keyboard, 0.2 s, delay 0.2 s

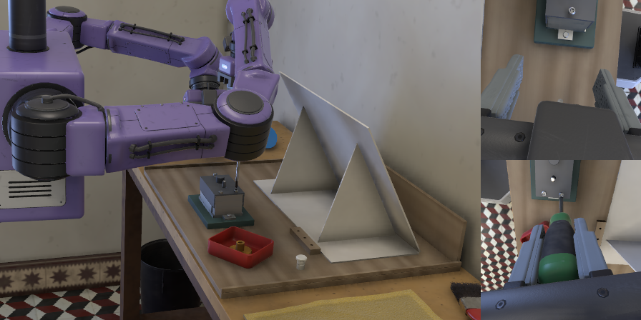R 32 434 1449, -1 100 0, 83 1 55, 30. L -31 548 1613, 14 82 -55, -97 0 -25, 78. Base. Camera 1486, 2 34 94, 100 -7 0

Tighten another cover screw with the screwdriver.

R> f4 l1 x30
